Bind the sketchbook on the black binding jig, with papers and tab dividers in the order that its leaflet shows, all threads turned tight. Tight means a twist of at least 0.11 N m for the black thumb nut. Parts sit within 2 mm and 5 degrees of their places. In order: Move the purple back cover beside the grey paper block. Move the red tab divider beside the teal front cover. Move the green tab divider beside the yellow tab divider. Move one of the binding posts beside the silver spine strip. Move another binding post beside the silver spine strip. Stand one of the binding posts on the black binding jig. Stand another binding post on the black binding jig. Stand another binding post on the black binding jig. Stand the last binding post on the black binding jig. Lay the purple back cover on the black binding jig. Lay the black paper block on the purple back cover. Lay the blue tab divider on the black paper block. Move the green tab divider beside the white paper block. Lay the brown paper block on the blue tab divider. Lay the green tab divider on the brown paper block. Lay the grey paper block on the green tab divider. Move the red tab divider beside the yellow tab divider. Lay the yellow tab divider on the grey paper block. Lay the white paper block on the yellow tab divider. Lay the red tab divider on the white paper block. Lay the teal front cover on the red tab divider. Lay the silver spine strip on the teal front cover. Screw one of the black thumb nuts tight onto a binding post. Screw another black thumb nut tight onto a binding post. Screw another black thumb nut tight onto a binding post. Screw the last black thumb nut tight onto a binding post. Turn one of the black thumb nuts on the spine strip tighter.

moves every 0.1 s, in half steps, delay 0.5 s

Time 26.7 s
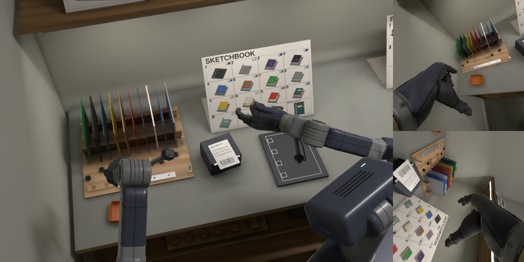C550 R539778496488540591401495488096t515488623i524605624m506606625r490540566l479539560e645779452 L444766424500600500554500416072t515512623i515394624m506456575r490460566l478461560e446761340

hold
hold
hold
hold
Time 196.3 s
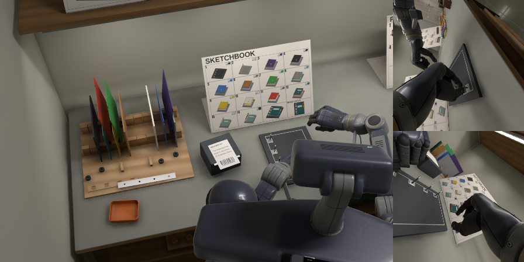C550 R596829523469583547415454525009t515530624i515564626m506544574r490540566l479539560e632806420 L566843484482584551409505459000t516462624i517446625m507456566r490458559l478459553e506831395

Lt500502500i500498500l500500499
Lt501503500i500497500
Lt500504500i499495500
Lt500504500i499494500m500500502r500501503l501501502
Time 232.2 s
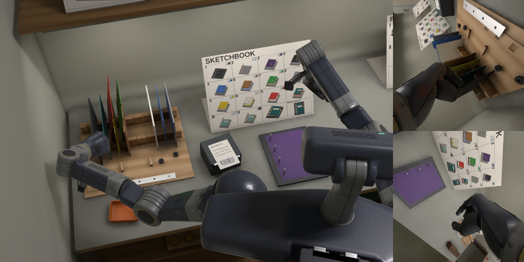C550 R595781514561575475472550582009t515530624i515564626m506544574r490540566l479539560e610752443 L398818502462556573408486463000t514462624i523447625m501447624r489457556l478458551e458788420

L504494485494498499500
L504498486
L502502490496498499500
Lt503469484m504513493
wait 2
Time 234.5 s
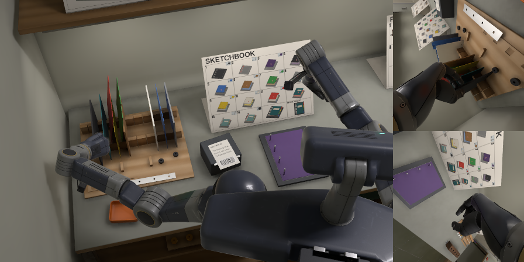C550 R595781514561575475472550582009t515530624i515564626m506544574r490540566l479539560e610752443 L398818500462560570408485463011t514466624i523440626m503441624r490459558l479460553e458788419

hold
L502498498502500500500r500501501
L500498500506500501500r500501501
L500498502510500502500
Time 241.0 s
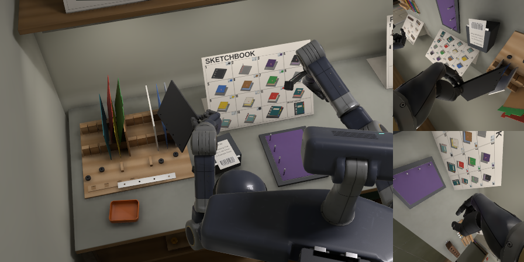C550 R595781514561575475472550582009t515530624i515564626m506544574r490540566l479539560e609752443 L494783494443529577423449462000t514459623i524446625m505445626r490457556l478458551e495818411

L598538495498500528500
L598538495498502528500
L598538495496502528500
L598538495496500528500
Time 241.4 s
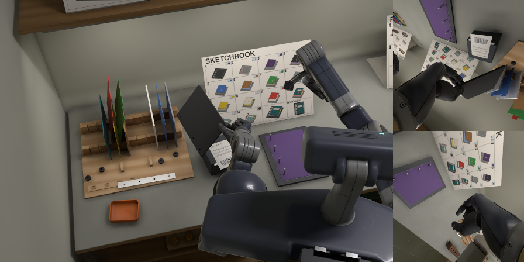C550 R595781513561575475472550582009t515530624i515564626m506544574r490540566l479539560e609752443 L516792493438519576435433464000t515460623i524446625m507446625r490457556l478458551e502820409

L598538495498500528500
L600540496498500528500
L600540496496500528500
L598538495496500528500
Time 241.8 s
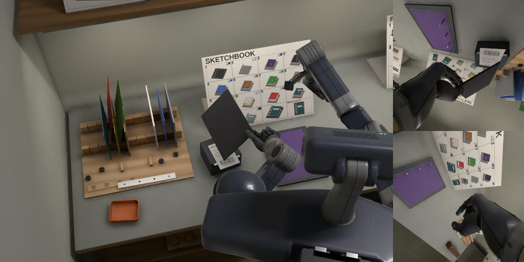C550 R595781513561575475472550582009t515530624i515564626m506544574r490540566l479539560e609752443 L538801492436507576451420467000t515460623i522445625m506446625r490457556l478458551e506818418

L594538495496502528500
L588536494496502526500
L574530492497500522500
L560524489497500518500
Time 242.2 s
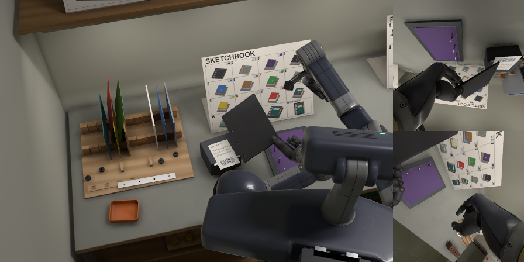C550 R595781514561575475472550582009t515530624i515564626m506544574r490540566l479539560e609752443 L559809492435495576470410468000t515460623i522445625m505446625r490457556l478458551e518813432

L549520487497502516500
L542516488497502516500t501472487i499515493
L538516488497502516500
L538516488498502514500
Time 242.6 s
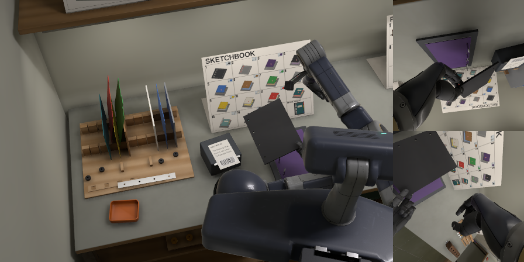C550 R595781514561575475472550582009t515530624i515564626m506544574r490540566l479539560e609752443 L579817491437485576488405471000t515460623i522445625m505447625r490457556l478458551e536806437

L534512489498500512500
L526508492500500510500t502470485i496511495
L513504494
hold
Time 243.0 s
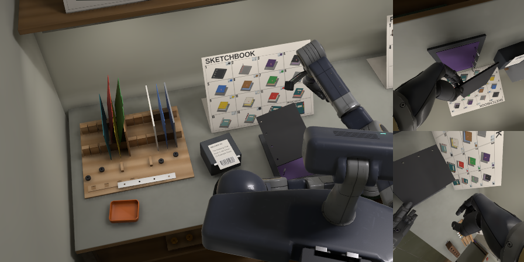C550 R595781513561575475472550582009t515530624i515564626m506544574r490540566l479539560e609752443 L589821488440478577500404473000t515461624i524446624m506447625r490457556l478458551e548801436

hold
L498500498500500502500i499513494
hold
hold
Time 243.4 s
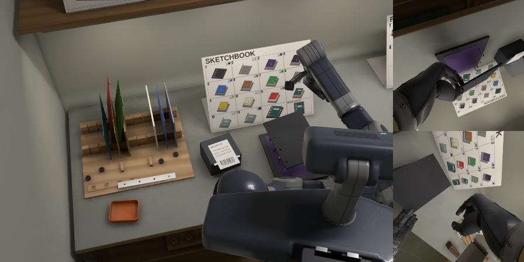C550 R595781513561575475472550582009t515530624i515564626m506544574r490540566l479539560e609752443 L595823487441474577507404473000t514461624i522446624m505447625r490457556l478458551e556798433

hold
hold
L496498499
hold
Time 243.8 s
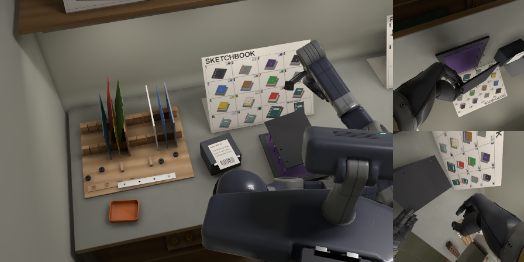C550 R595781513561575475472550582009t515530624i515564626m506544574r490540566l479539560e609752443 L595824487442474577507404474000t514461624i523446624m505446625r490457556l478458551e556798433

L496498499
hold
hold
hold
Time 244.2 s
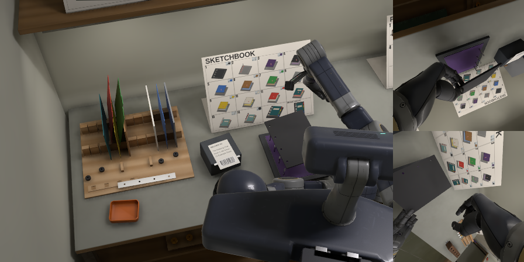C550 R595781513561575475472550582009t515530624i515564626m506544574r490540566l479539560e609752443 L595823487442475577507404474000t514461624i524446624m506446625r490457556l478458551e556798433

Lt500482493i497510495m498498501
hold
Li497511495m498497501
Lm498501500
Lm499504499
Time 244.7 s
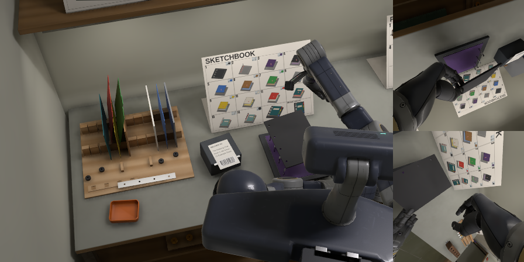C550 R595781513561575475472550582009t515530624i515564626m506544574r490540566l479539560e609752443 L595823487442474577507404473000t514461624i524446624m506446625r490457556l478458551e556798433

Lm500508498
hold
hold
hold
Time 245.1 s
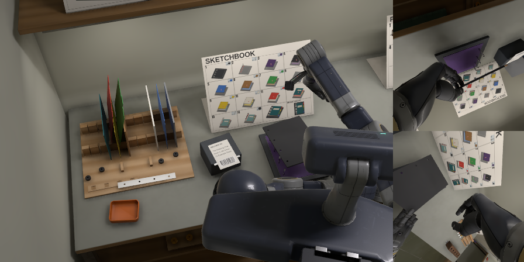C550 R595781513561575475472550582009t515530624i515564626m506544574r490540566l479539560e609752443 L595823487442474577507404474002t513461624i523446624m503442626r490457556l478458551e556798433

hold
hold
hold
L498506498502502498500
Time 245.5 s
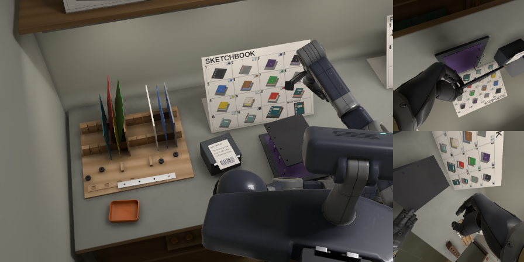C550 R595781513561575475472550582009t515530624i515564626m506544574r490540566l479539560e609752443 L595823487442474577507404474001t513461624i523446624m502443627r490457556l478458551e556798433

L498514498505502495500
L498520498507504493500
L498522498507506493500
L498522498507506493500
L498522498507506493500
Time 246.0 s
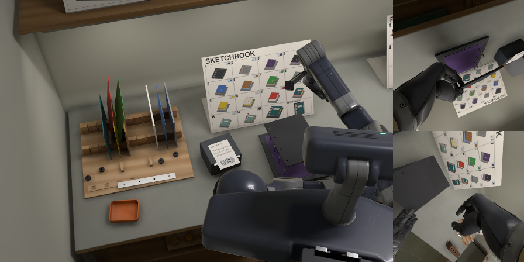C550 R595781513561575475472550582009t515530624i515564626m506544574r490540566l479539560e609752443 L595824487442475577506404473001t513461624i523447624m502443627r490457556l478458551e555798433

L498520498505504493500
L498516498505504495500
L498508500
hold
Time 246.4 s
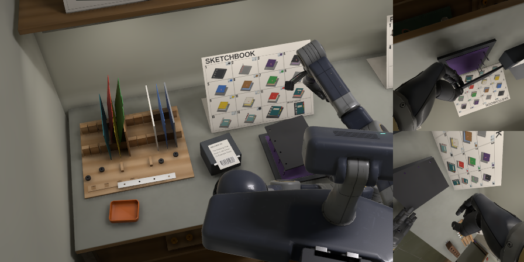C550 R595781513561575475472550582009t515530624i515564626m506544574r490540566l479539560e609752443 L595829487443474578500405468001t513461624i523447624m502443627r490457556l478458551e553801432

hold
hold
hold
hold
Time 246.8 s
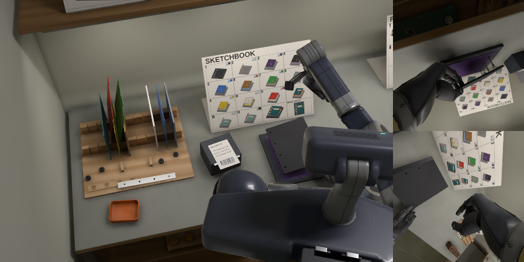C550 R595781513561575475472550582009t515530624i515564626m506544574r490540566l479539560e609752443 L594833487444474579495406465001t513461624i523447624m502443627r490457556l478458551e552802431

hold
L501500496502502500500
hold
L498500498
hold
L498502498
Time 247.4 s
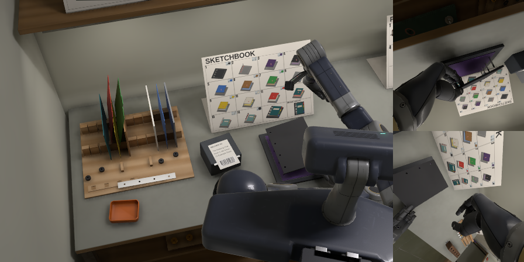C550 R595781513561575475472550582009t515530624i515564626m506544574r490540566l479539560e609752443 L594833487444474579495406466001t513461624i523447624m502443627r490457556l478458551e552802431

L498506498
L498508498
L498508498
L500508498
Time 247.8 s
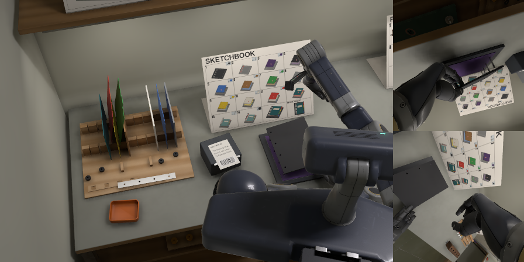C550 R595781513561575475472550582009t515530624i515564626m506544574r490540566l479539560e609752443 L594833487445474579495406465001t513461624i523447624m502443627r490457556l478458551e551803431

L500506498
L498502498
hold
hold
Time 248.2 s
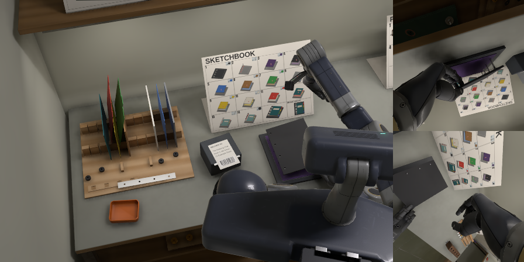C550 R595781513561575475472550582009t515530624i515564626m506544574r490540566l479539560e609752443 L594835487445474579495406465001t513461624i523447624m502443627r490457556l478458551e552803431

hold
hold
L498500500501502494500
L496500499502502486500
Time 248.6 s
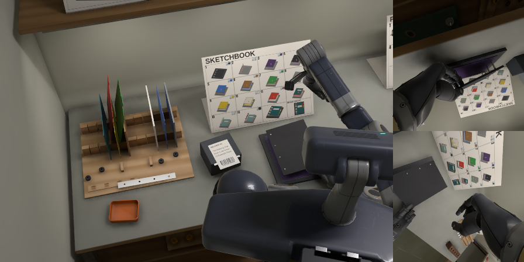C550 R595781513561575475472550582009t515530624i515564626m506544574r490540566l479539560e609752443 L594836487445474579495406465001t513461624i523447624m502443627r490457556l478458551e552803430

L494500497503500482500
L494500497501500484500
L494500499501502492500
hold
L500498498
L500498498500498500500
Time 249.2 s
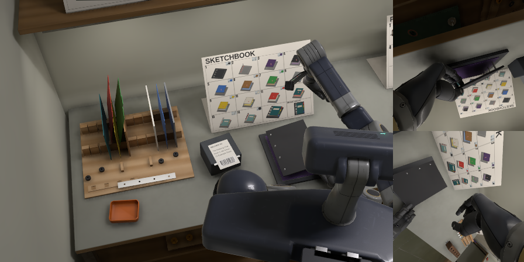C550 R595781513561575475472550582009t515530624i515564626m506544574r490540566l479539560e609752443 L594837487444477580488407465001t513461624i523447624m502443627r490457556l478458551e549804431

hold
hold
Lt501489496i499506497m501504498
Lt500498500i500501500m500501500
